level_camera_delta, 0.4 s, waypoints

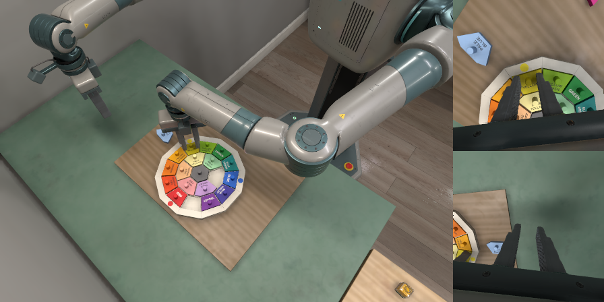R -384 650 521, 0 100 0, -57 0 82, 29. L -139 769 466, 0 100 0, 98 0 17, 30. Base. Camera 808, -3 87 50, 100 3 0

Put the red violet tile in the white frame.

R500500500 L501478502 B500500500
